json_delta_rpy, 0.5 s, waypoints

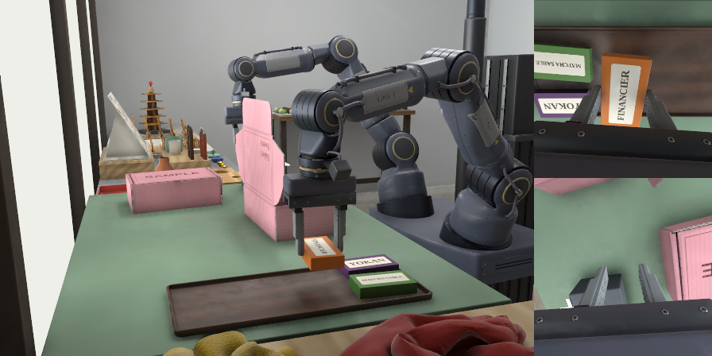R 496 -302 150, 0 9 -100, 98 -18 -2, 40. L 590 357 85, 0 0 -100, 98 -18 0, 55. Base. Camera 952 1089 377, -34 -92 -21, -94 35 -2

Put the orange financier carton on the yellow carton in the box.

{"right": {"position": {"x": 0.1, "y": -0.2, "z": -0.1}, "rotation": {"roll": 0.0, "pitch": -0.1, "yaw": 0.0}}, "left": {"position": {"x": -70.4, "y": -57.3, "z": 53.3}, "rotation": {"roll": 0.0, "pitch": -0.1, "yaw": -18.2}, "grip": 0.48}}
